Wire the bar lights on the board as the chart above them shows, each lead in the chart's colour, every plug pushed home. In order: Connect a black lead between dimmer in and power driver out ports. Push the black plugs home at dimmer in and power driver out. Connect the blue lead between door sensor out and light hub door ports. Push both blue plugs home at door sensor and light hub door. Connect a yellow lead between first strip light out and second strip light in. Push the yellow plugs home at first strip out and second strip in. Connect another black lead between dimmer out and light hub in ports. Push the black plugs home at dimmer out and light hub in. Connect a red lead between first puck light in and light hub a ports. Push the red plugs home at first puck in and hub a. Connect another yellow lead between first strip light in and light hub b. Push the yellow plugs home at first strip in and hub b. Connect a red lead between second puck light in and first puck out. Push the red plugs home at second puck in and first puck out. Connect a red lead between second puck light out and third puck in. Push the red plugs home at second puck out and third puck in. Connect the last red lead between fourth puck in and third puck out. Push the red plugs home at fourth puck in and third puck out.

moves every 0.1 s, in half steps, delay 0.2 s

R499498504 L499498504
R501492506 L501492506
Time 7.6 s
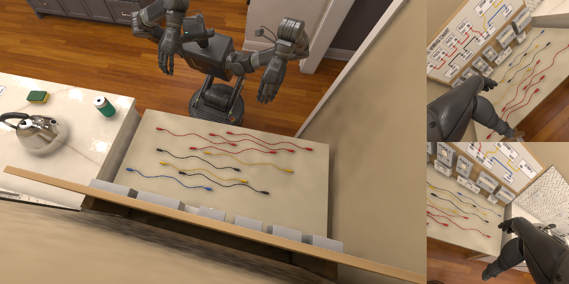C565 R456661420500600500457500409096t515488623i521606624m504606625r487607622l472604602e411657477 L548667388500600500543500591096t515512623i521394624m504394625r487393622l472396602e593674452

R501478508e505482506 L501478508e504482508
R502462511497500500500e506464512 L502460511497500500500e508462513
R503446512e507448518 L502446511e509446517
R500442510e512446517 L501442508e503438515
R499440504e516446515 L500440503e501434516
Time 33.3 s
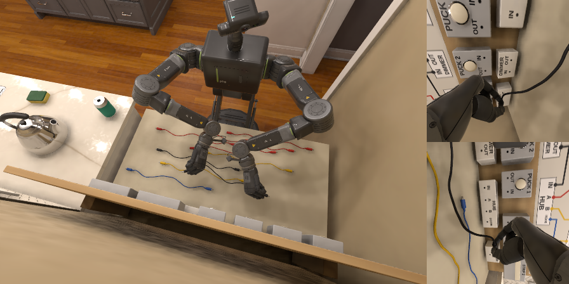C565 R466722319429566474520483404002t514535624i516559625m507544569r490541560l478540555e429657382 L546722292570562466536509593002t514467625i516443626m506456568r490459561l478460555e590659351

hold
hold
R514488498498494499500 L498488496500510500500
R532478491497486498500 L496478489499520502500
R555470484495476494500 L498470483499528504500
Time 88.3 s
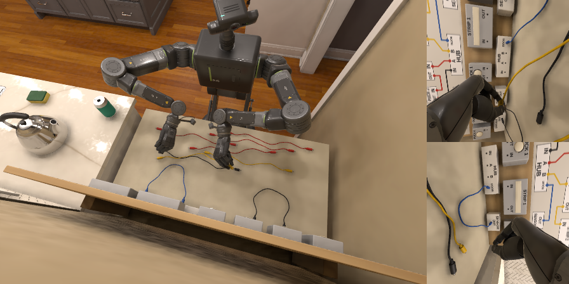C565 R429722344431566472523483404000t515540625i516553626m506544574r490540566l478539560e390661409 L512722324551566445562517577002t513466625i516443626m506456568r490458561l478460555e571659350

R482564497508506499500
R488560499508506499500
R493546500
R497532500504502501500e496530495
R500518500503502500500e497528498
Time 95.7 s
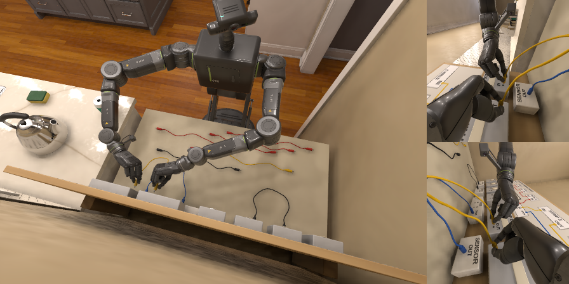C565 R410715305508558419588458479002t513534625i516557626m506544568r490541561l479540555e380678423 L433714300455557431588543479002t513466624i516443626m506456568r490458561l478460555e550681347

hold
R499496494503504500500 L499498492504496498500
R497496488506508499500t502508497i501493498m500500499 L495500484505492496500t500492498i501508498m500500499r500500499
R498494486506508499500t502509497r499501499l500500499 L495498484t501491498l500499499
R498496489m500500498r499501498 L498498489m500500498r500500498l500499498
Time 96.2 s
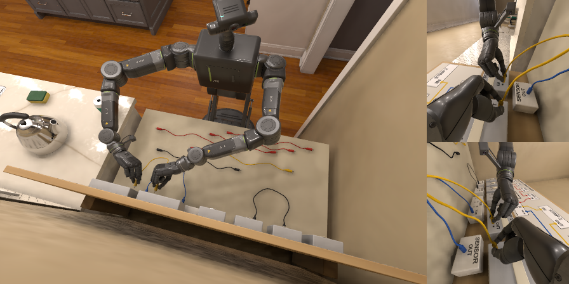C565 R409715305507559420588458477002t513534625i516557626m506544568r490541561l479540555e380678423 L433715299457559431588542481002t513466624i516443626m506456568r490458561l478460555e550681347

R499496492l500500498 L502496491
R499498492 L503498492
R498498493 L503498492
R498498493i501491497m500500499r500500499 L502500491t501490497i502510496m500499499r499499499
Rt501510498i502490497m500500498l500501499 Lt501488497i502511496m500499498r499499498l500499499
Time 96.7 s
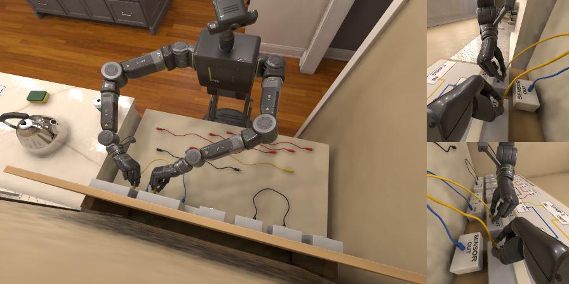C565 R409715302505561421587458474001t513535624i516558626m506544566r490542559l478541553e381677420 L433715296459560431589542483001t512466625i516443626m506456566r490458559l478459553e547679348

R501498498t501511497i502489496m500501497r500501498 L502498497500498500500t501487496i502512496m500499497l500499498
Rt501513496i502488496l500501499 Lt501485495i502513495r500499498
Rt501514495i502486495r500501498 L502498497t501484495i502514495
Rt501516495i502485495l500500499 Lt502483494i503515494
Lt502484495
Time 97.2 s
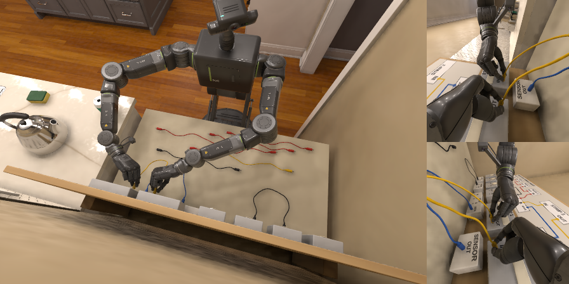C565 R408715302505561421587458474001t514535624i516557626m506545564r490543557l478542552e381677419 L432715296459560431589542483001t513466625i516444626m506455563r490457556l478458551e546679348

Rt501515495m500500499 Li502515494
Rt501508498i502492498 Lt501492498i500508498
Rt501500500i501500500m500500501 Lt500501500i499500500
Rt500499500i500501500m500500501 Li500499500
Rt500498500i499501500 Lt500502500i500499500
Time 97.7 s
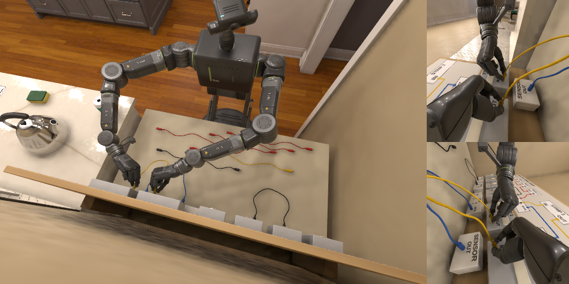C565 R408715302505561421587458474001t514535624i516558627m507545563r490543556l478542551e381677419 L432715296459560431589542483002t513466625i517443626m506455563r490457556l478458551e546679348

Rt499498499i499502499 Lt500502500i500498500
Rt500497499i500503499 Lt500502500i499497500
Rt500495500i499506499m500500502r500499504l501498502 Lt501504500i499494499m500502503r500502503l501502502
Rt501497501i499505500m500497505l501498505 Lt502502499i499495499m500501504r500501503l500501503
Rt501499501i499502500m500499504r500498507l501499504 Lt502501500m500501508r500502507l501502506
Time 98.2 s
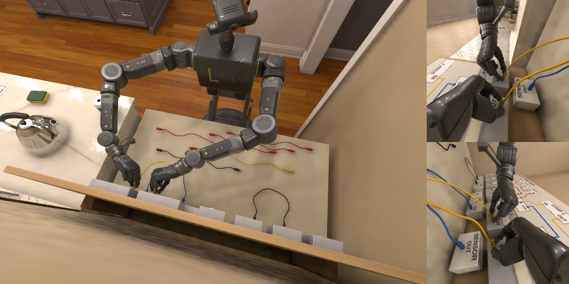C565 R408715301505561421587458473006t514532624i516561626m507545564r490543556l478541551e381677419 L432715295459560431589542483007t512469625i516440626m506455563r490457556l478458551e546679348

Rm500498505l500500503 Li499499500
Rm500499504r500501503 Lm500499504r500500504l500500503
Rm500499504r500500502l500500502 Lt501499500m500500502r500500502l500500502
Rr500500502 Lm500500502r500500502
Rm500501502r500499502l501500502
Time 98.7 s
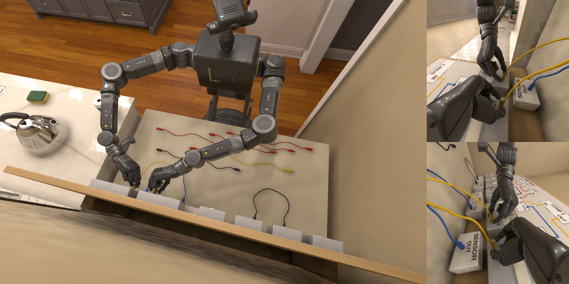C565 R408715301505561421587458473009t514530625i515564626m507542571r490542564l478540556e381677419 L432715295459560431589542483010t515471625i515436625m507456572r490459564l478460558e546679348

Lm500500502l501500501
R503498502500498500500 L503498502502502501500
R505500504504490498500m499501501l500500501 L506498505507510500500
R505502506510484497500 L511500506511516498500r500501501
R504500505508486499500 L509498504510512497500
R503498502503494500500
Rl501499501 L502496504
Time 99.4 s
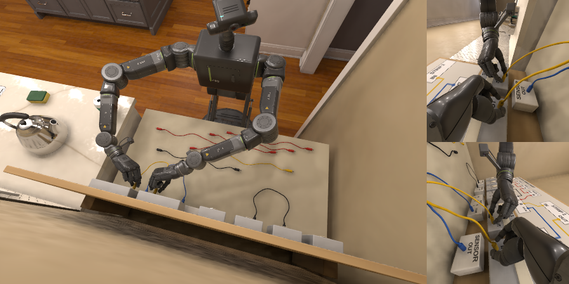C565 R409715302510563423588458477009t514530625i515564626m506543574r490541566l478540559e382677418 L433715296455562436588542480009t515470625i515436625m507457574r490459566l479461559e547676348

Rt500504500i500497500 Lt500497500i500503500
Rt501506500i501494500 Lt500495500i500505500
Rt501506500 Lt500495500
Rt500502500i500494500 Lt500495500i501505500
Rt500502500i500497500 Lt500499500i501505500
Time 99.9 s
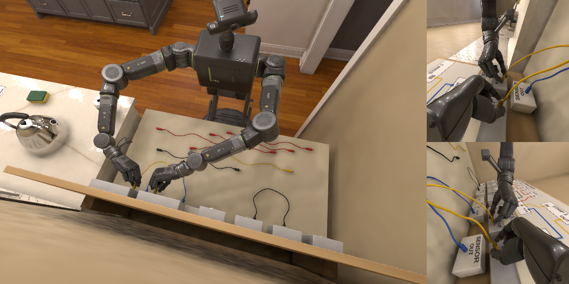C565 R409716302513564424588458479005t515532625i515562626m506544574r490540566l479539560e383676417 L433715296455564438588542479005t515468625i515438626m507457574r490460566l479461559e547674349

Rt502518493i503483493m500500499r500500499l500501498 Lt500491497i501509497m500500499r500500499
Rt504535483i506469483m500500497r500500497l500500497 Lt502474489i504524489m500500497r500500497l500500498
Rt506545473i509460473 Lt505460478i508536478
Rt506543475m500500497r500500497l501500497 Lt506458475i508539474m500500497r500500497l501500497
R502494501m500500497r500500497 L502496501t507458475i508540473m500500497r500500497
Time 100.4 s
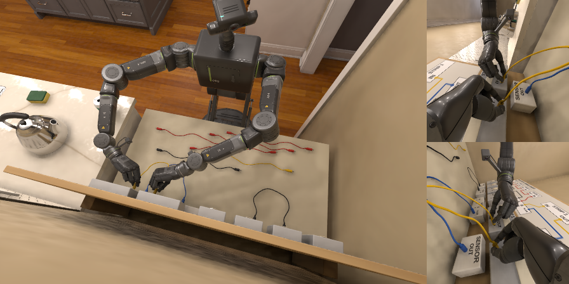C565 R409716302513564424588458479000t515536624i516557625m506544573r490540565l479539558e383676417 L433715296455564438588542479000t515465624i516442625m507456573r490460565l479461559e547674349

R500490497m500500497l501501498 L502494497t507459476m500500497r500500497l501500498
R498492493i509459473m500500497r500500497l500500498 L502494491m500500497r500500497l500500498
R494494488 L504496485m500500497r500500497l500500498
R492498484m500500497r500501497l500500498 L503498480
R490498480 L504498475m500500497r500499497l500499498
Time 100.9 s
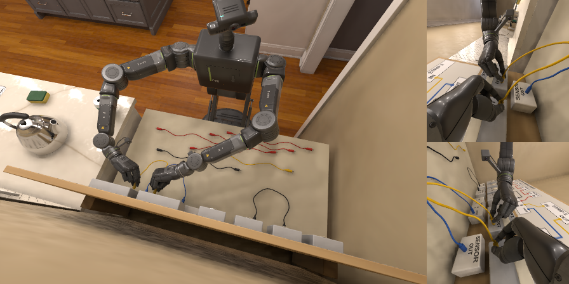C565 R408715302513564424588458479000t515537624i516558625m506544568r490540560l479540555e383676416 L433715296454564439588542479000t515463624i516442625m507456568r490460561l479461555e546674349

R489498479t505540476i509458472m500500497r500501498l500501498 L504500475
R490498480 L505500474m500500497l500499498
R492498484t505539477m500501498r500501499l500501499 L505502476
R492496484 L506500479t503461477i509542473m500499498r500499499l500499499
hold
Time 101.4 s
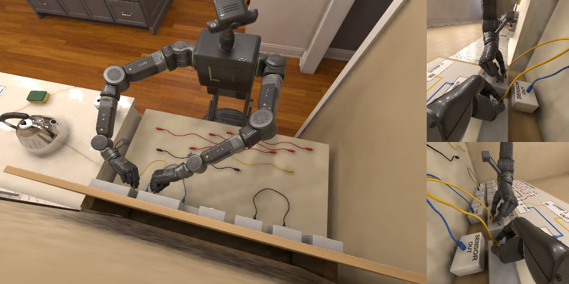C565 R408715300514564425588457480000t516538623i517559625m506544564r490541557l478540552e385677413 L433715294454564439588542478000t517462623i516441625m507456564r490460557l479459552e544674349

Rr499501499l500501499
R499496494t504540476i508458473m500500499 L503500492r499498499
R506496505t503532484i506467482 L500500503t502470485i507534482r500499500
R506496505t501512496i502488496m501500500r501500500l500500501 L501498506t501489496i502513496
Rt501500500i500501500m500500501r501499501l500499501 Lt501500500i500499500r500501500
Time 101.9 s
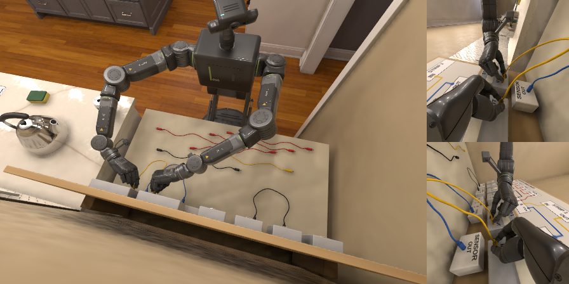C565 R408715300514564425588458480000t517538624i517559625m506545563r490543556l478542551e384677413 L433715294454564439588542478000t517462623i516441625m507455563r490458556l478459551e544674349

Rt501499500i500502500 Lt501501500i500498500r500501500
R504496501t501499499i500502500 Lt501501500i500498500
Rt501499499i500502500 Lt501501500i500498500
Rt500496500i499504500m500499501r500500501l501500501 Lt500503499i500497499
Rt499495500i499503500m500499505r499500503l501498503 Lt500503499i500497499
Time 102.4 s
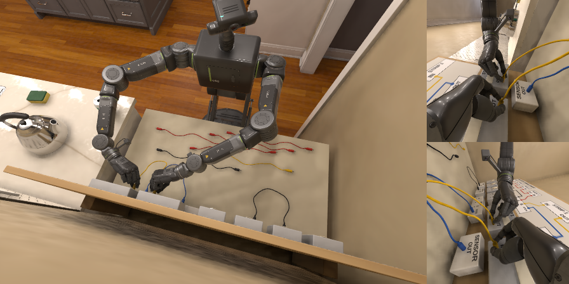C565 R408715300513564424588458479003t517534624i517560625m506545564r491542557l478541552e383677415 L433715294455564438588542479003t517465624i516439626m507455562r490459556l478458551e545674349

Rm500500505r499499503l501499505 Lt500503500i500499500m500500501r500500501
Rt499498500i499500500m500500505r500499507 Lt499503501m500501505r500502503l500500503
Rm500501504r500499505l500499503 Lt498502501i499501500m500502507r500501506l500501503
Rt499501501m500500502r500500504l500499502 Lt498502501m499501508l501502506
Rm500500502r500500502l500500502 Lr500501503
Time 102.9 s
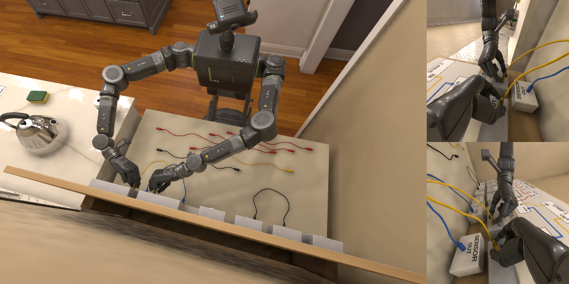C565 R408715300513564424588458479010t516529624i516564626m506545569r490541561l479539556e383677415 L433715295455564438588542479008t517468624i516436625m507456564r491459558l478459552e545674349

Rm500500502 Lm500499504r500500502l500500503
Rr500500501l501500501 Lm500500502r500500502l500500502
Rm500500502 Lm500500502
R505494504500500497500l500500501 L503496502500500503500r500500502
R504492505499502494500m500499501 L504494505500498503500
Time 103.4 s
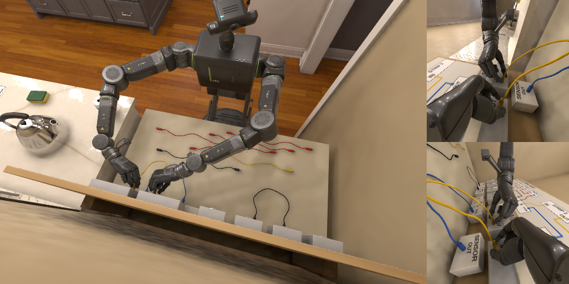C565 R408715300513564424588458479009t515530625i515564626m506545573r490540566l479539559e383677415 L433715295455564438588542479009t515471625i515436625m506457573r491460564l479460558e545674349

R505484514498510489500m500499501 L508484513502492504500
R509472524498518486500 L512470524503484502500
R513460540499526484500 L522460534504476501500
R517452551500532487500 L534454544504468498500
R519456557502538491500 L551456549505464496500
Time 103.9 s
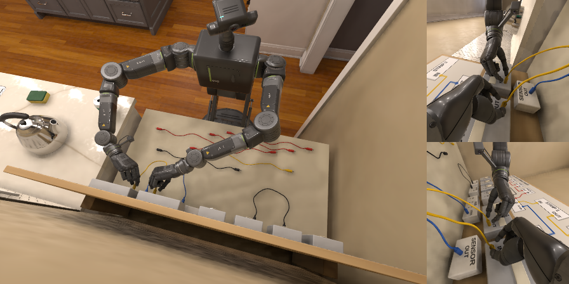C565 R409711303511562423582450472008t515530625i515564626m506543574r490540566l478539560e381677420 L434711297458564436589544486009t515471625i515436625m506457574r491460565l479460559e548673348

R522464560502540497500 L566462548504462495500e531446506
R526472562506542499500 L579474545505460494500
R526482562506540502500 L586486543506460492500
R524488561506540505500e500470533 L594492541506460489500
R522500560510540507500e497492523 L599500538506460489500
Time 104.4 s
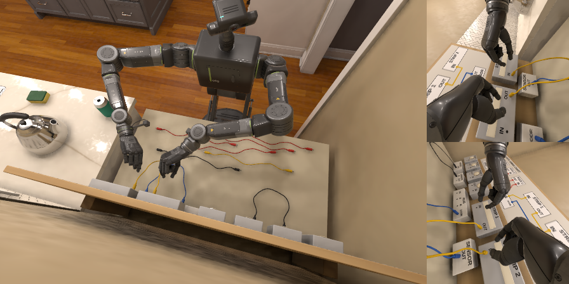C565 R413703318488564424565447446008t515530625i515564626m506543574r490540566l478539560e376670438 L450703309482568429590541517009t515471625i515436625m506457574r491460565l479460559e557662349

R522510560512540507500e497504510 L602510535506460489500
R521518559514540508500e500510493 L604520532506462489500e525478507
R520524553513540510500 L605524530506462489500e522482507
R520528550514538511500 L605530527507462488500e519490505
R519534547516538509500 L603538526507460488500e514498501
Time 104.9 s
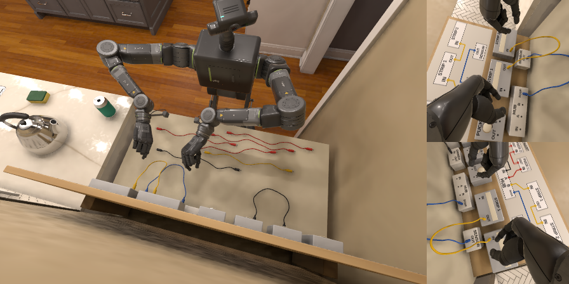C565 R417705333461569439545456422008t515530625i515564626m506543574r490540566l478539560e375667443 L475705318511571431582533547009t515471625i515436625m506457574r491460565l479460559e565654351

R519538545516538509500 L600542521507462488500
R519544542516540509500 L594550519507462488500
R516548535517538508500 L588554517508462489500
R514554531517538508500 L579558515508462489500e495524494
R512560527517538508500 L572562512508462489500
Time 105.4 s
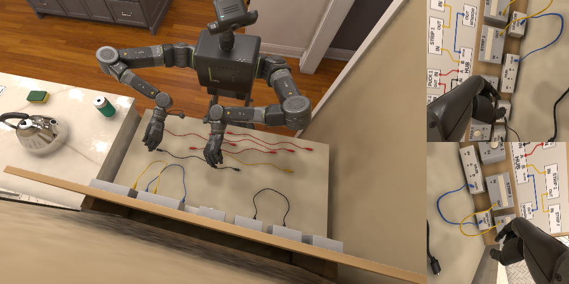C565 R420715346439571464520470407008t515530625i515564626m506543574r490540566l478539560e379664429 L501716324538573443565523572009t515471625i515436625m506457574r491460565l479460559e570655351

R513564522518538506500e551514406 L561566509507462488500
R511568516519538505500e559518409 L551572506508464489500
R509564512516536505500e555518421 L538568503507466490500
R505556506514532505500e546524440 L523558503506470492500e467536490
R503542502510524503500e531524459 L512542501505478494500e464516498
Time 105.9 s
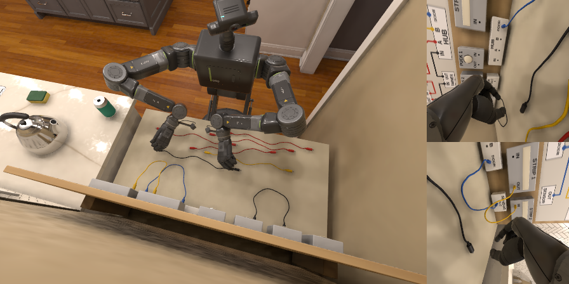C565 R422732353430571497489485402008t515530625i515564626m506543574r490540566l478539560e391665406 L518732327560571464540512591009t515471625i515436625m506457574r491460565l479460559e568663348

R503534502509516502500 L505532504504484495500e467506500
R502520501504510501500 L503520502501490498500e480504500
Le490502500
L502502501
L500498500500500500500
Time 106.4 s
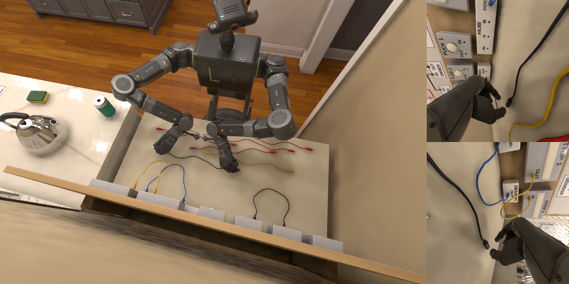C565 R422741354429569514473492404008t515530625i515564626m506543574r490540566l478539560e398671396 L520741327567570476526508596009t515471625i515436625m506457574r491460565l479460559e560668347

hold
L502498501
R502502501502500501500 L502500501500500497500
R498512499504504511500 L499508502497498488500
R498526496507506520500 L498520503496496479500
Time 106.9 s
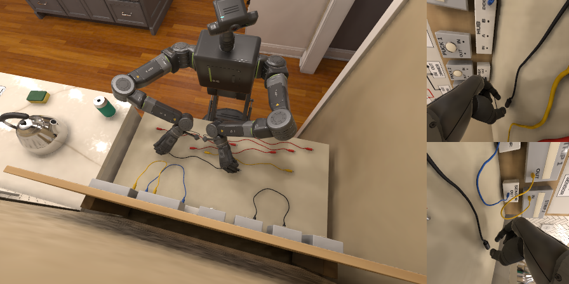C565 R422741354429569514473492404008t515530625i515564626m506543574r490540566l478539560e398671396 L520742327568570476526508596009t515471625i515436625m506457574r491460565l479460559e560669347

R498530496505504516500 L498526503496496482500
R500528500 L499526502
R500518503 L500516503
R500510503 L500510503
R500506503t503499500
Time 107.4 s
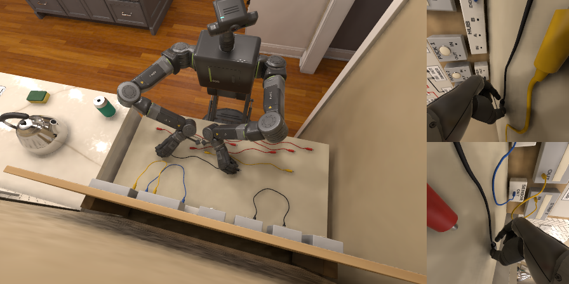C565 R422747353423561518471493404008t513530625i515564626m506543574r490540566l478539560e403675391 L520747327576561476524507597009t515470625i515436625m506457574r491460565l479460559e553673347

Rt504498500 L503504500
Rt505498500 Lt503501500
Rt504502500i500497500 Lt503497500i500501500
Rt504504501i501495500 Lt503495500i500503500
hold
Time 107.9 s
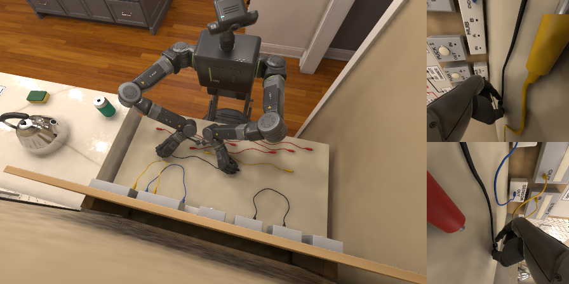C565 R422747353423561518471492404008t512531624i515563625m506543574r490540566l478539560e403676391 L519747327576561476524508597008t512470624i515436625m506457574r491460565l479460559e552674347

Rt504505500i501493499 Lt503495500i500504500
Rt503507500i501492500 Lt503495500i500504500
Rt503507499i501492499 Lt503495500i501505500
Rt503507500i501491499 Lt503495500i501506500
R499500504t503504499i501491498 L503498502502502501500t503497499i501503499
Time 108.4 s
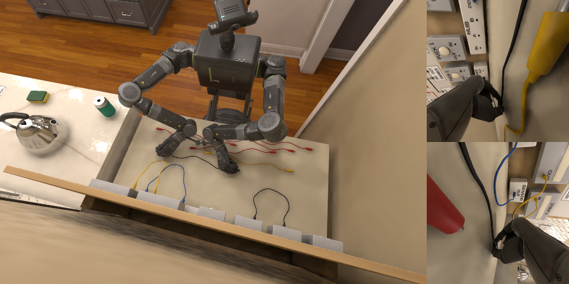C565 R422747353423561518472492404002t512535625i515561627m506543574r490540566l478539560e403676391 L520747327576561476524508597002t512465625i515439626m506457574r491460565l479460559e552674347

R500496503501498498500t503505498i502490497m500500497r500500498l501500498 L503492502502504501500t503495498i501506498m500500498r500499499l500500499
R500484503498496499500r500500497 L504482501502506501500m500500497r500499498l500500498
R506470502496494499500m500500497l501500497 L504468501502508501500t502493499i501506499m500500497r500500497
R511450498491490498500i501494498m500500497r500500497e496466509 L504452501502514501500t500493499m500500497r500500497l500500498e524454505
R518440493488486499500e497458510 L504440498504520501500
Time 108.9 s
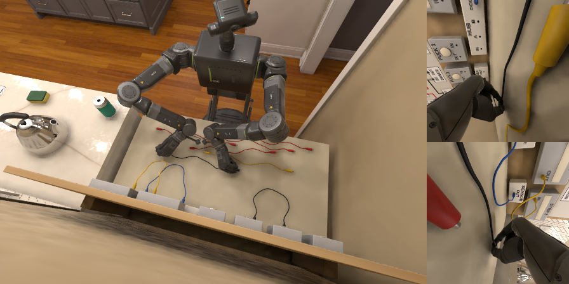C565 R422746353423562516473492404001t514534625i516557626m506544572r490540564l479539558e403676391 L520745327575562474527507596001t514464624i516440626m506457572r491460564l479460558e554673347

R524432485486480499500m500500498r500501498l500501498 L506432489506526502500
R531432479483476499500 L506432482508532503500i500507498m500500499r499499499l500499499
R533436477481472498500 L507438480509536502500
R530446477481472498500 L508444483509536502500
R518456486484478498500e488472519 L506454489508532503500
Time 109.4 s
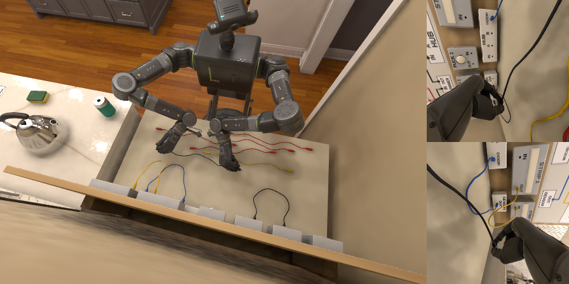C565 R427731349423563496489480403001t514534625i516558626m506544569r490541561l479540555e401666394 L520730324567564462547503588000t514464625i515440626m506456569r490459561l478460556e564660349

R509466494488484499500 L504464495506524502500
R503478500493490500500 L501478498
L500490500500504500500
hold
hold
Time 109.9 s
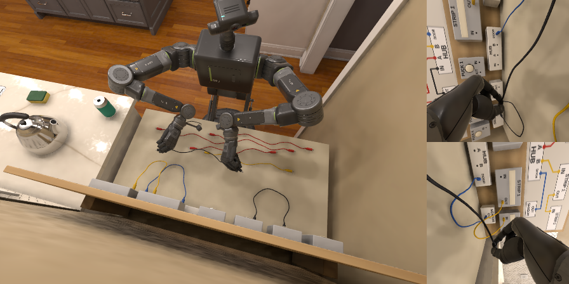C565 R431722345425563478503470405001t514534625i516558626m506544569r490541561l479540555e399660398 L521722321557567453564499577000t514464625i515440626m506456569r490459561l478459555e579652353

Rt500507498
hold
hold
L500500503
hold
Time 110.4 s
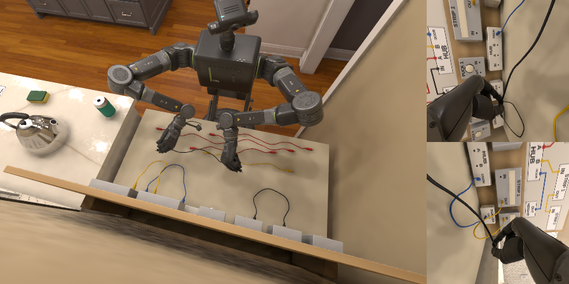C565 R430722345425563478503470405001t513535625i516558626m506544569r490541561l479540555e399660398 L521722321557567452564500577000t514464625i515440626m506456569r490459561l478459555e579652353

hold
hold
R518488496496492499500 L504486498500508503500e516488509
R534476488493482500500 L508476493500514503500
R557468478488472499500 L518466486500522503500
R569470469485466496500e517488491 L522470481503526502500
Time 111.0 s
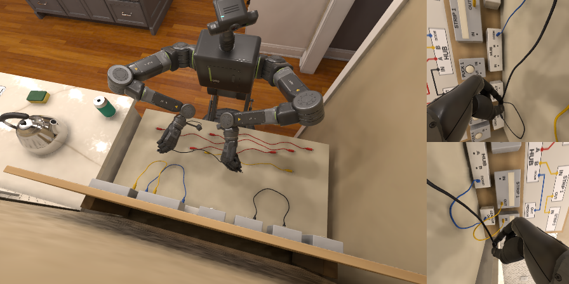C565 R432721344427563474506469405001t513535625i516558626m506544569r490541561l479540555e399660398 L521721321555567451567500575000t514464625i515440626m506456569r490459561l478459555e579651354

R579476462482464494500e517492485 L525476474503528502500
R581484456480462493500e526500479 L524484468504528501500
R581494453480464493500 L525494467504528498500
R582500449480464493500 L523498463502528497500
R581510446482462491500e523528473 L525508461502530497500e557530521
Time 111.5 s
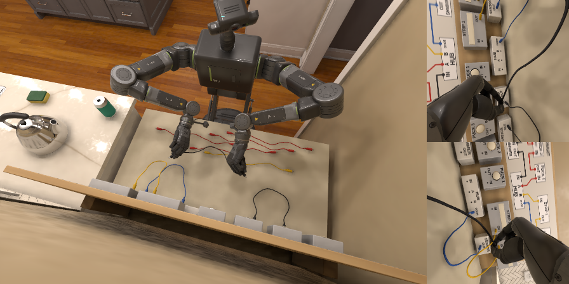C565 R451715334440560446531455416001t513535624i516558626m506544569r490541561l479540555e403658395 L526715314542569442582499558000t514464625i515441626m506456569r490459561l478459555e596650360

R582514442483462489500e523528473 L524514458501530498500e557542518
R582522439486462489500e526534472 L524520455500528500500e551544516
R581528433487462490500e526538472 L522524451498530503500e541540516
R577534428490460493500e528540473 L518530446495532506500e530536513
R574536426494458495500e529540475 L516536447493532512500e527538511
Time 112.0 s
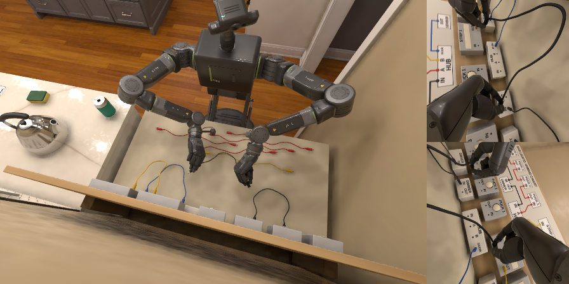C565 R473719318466554423551442437001t513535624i516558626m506544569r490541561l479540555e410664388 L531719303528569434593497536000t514464625i515441626m506456569r490459561l478459555e610657365

R566540427497458500500e530536477 L511538446491532518500
R557542428502460504500e531534479 L507542448492532524500
R545540434506462509500e529528482 L502540451492530527500
R533536440506464512500e524528485 L497538455493528530500
R520534447505468516500 L490534460493526532500
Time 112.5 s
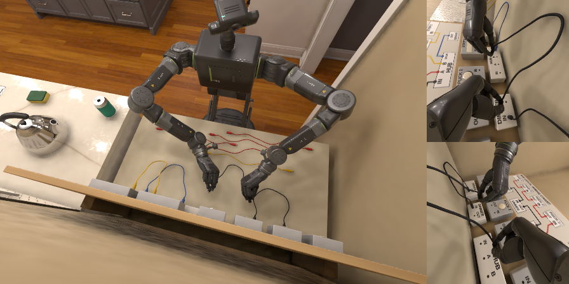C565 R492729299494552415569441459001t513535624i516558626m506544569r490541561l479540555e418673382 L533729288499567426599511509000t513464625i515441626m506456569r490459561l478459555e617667367

R511530453507472518500 L488532463495526534500
R503524462507476518500 L486526472497522530500
R498516473503482515500 L489518479497516523500
R495512484503488510500 L490510487498510516500
R494506491502492507500 L490504493499508512500
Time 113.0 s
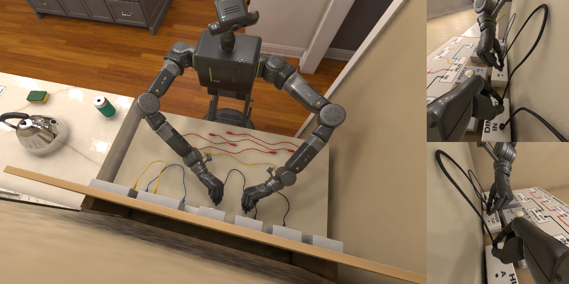C565 R497737287507557418585454475001t513535624i516558626m506544569r490541561l479540555e423680379 L530737279467559427592536487000t513464625i515441626m506456569r490459561l478459555e615684364

L494500498
hold
hold
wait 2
R498498503 L496498502
L493496502
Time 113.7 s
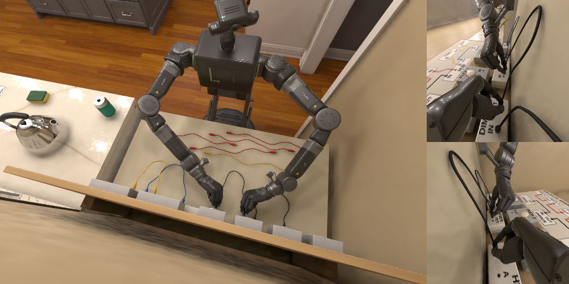C565 R496738285508558419588458479001t513535624i516558626m506544569r490541561l479540555e423683379 L529739277459556428589542483000t513464625i515441626m506456569r490459561l478459555e612688362

R498498503
hold
hold
hold
R498496496497506500500t502509498i501493498m500500499 L501498496503502500500t499493498i501508498m500500499r500500499l501500499
R496496489497512500500t502510498i501492498m500500498r500501499l500500499 L501498488504506498500t499492497i501509497m500500498
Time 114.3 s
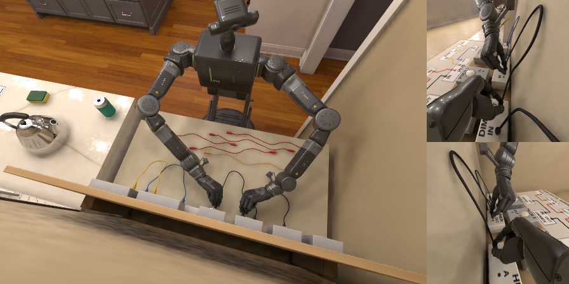C565 R496739285508558419588458479001t513535624i516558626m506544569r490541561l479540555e422684379 L528739277459557428589542483000t513464625i515441626m506456569r490459561l478459555e612688362

R495496486497510500500r499501498 L500498487i502509497r500499498l501500498
R496496489i501491497m500501498l500501499e504512498 L497498490t501491497m500499498
R493498492r500500498l500501499 L496498492i501507498l500500499
R492498494 L498498493
R494498495 L498496493
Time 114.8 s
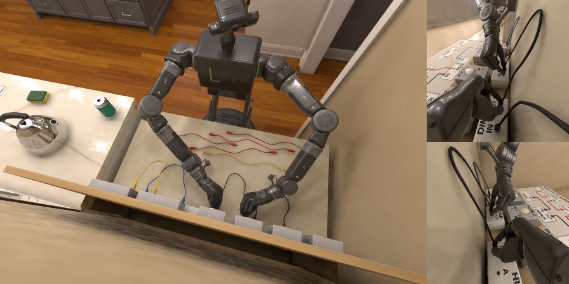C565 R495738282504557418587458475001t513535625i516558627m506544566r490542559l478541554e425682378 L528739274458558430589542481000t511464624i516442626m506456567r490458559l479459553e609687360

R495498494t501510497i501490497m500500499 L499498494t502490497i501509497m500500499r500499499l500500499
R496498495t501512496i502489497m500500498r500501499l500500499 Lt503488497i502510497m500500498r500499498l500499498
R498496499t501513496i502488496r500501498 Lt503487496i502512496m500500497r500499498
Rt501514495i502486495m500500498l500501498 L497498498t502485495i502513495
Rt501515494i502484494 L497498500t502484495i502514495r500500499
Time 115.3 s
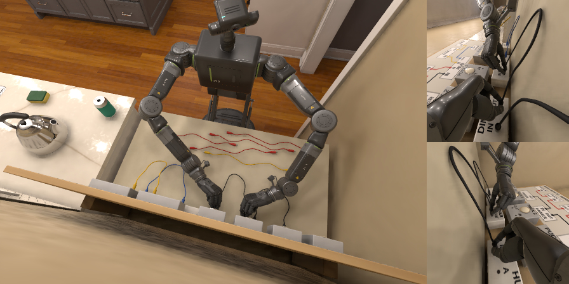C565 R495739281504557418587458475001t514536625i516558627m506545565r490542558l478541553e425685378 L528739273458558430589542481000t512464625i516442626m506455565r490457558l478459552e608687359

Rt501517494i502483494 Li502515494
Rm500500499
Ri503484494
Rt501508498i502492498 Lt501491498i501507498
Rt501500500i500500499m500500501 Lt500499500i501500500
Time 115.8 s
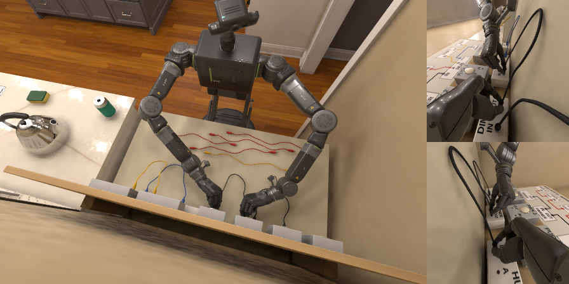C565 R495738281504557418587458475001t513536624i516557626m507545563r490543556l478542551e425685378 L528739273458558430589542481000t512464625i516442625m507455563r490457556l478458551e608687359

Rt500499500i499501500 Lt500501500i500499500
Rt500499500i499502500 Li500498500
Rt500498500 Lt500502500i499498500
Rt500497500i500502500 Lt501502500i500497500
Rt500495500i499506499m500500502r500499502l501498502 Lt501506499i499495500m500500502r500501502l501502502
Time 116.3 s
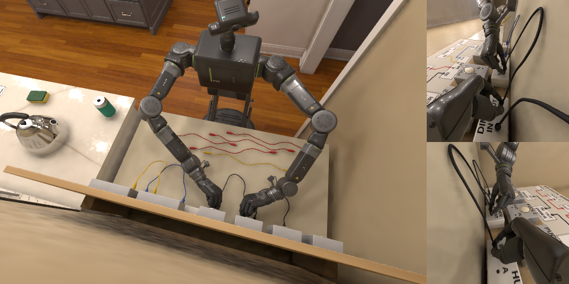C565 R494738280504557418587458475004t513533625i515560626m507545564r490543556l478542551e425685378 L528739273458558430589542481003t512466625i516440626m506455563r490457556l478458551e607687359

Rt501497500i499505499m500497504r500498506l500499503 Lt502504499i499497500m500501507r500503504l501502503
Ri499503499m500498505l501498506 Lm500500505r500502506l501502504
Rm500500503l500500504 Lt502500500m500500503r500501504l500501505
Ri500499500m500500502r500500502l500500502 L499498502m500501504
Rt501500500m500500502r500500502l500500502 Lr500500502l500500503
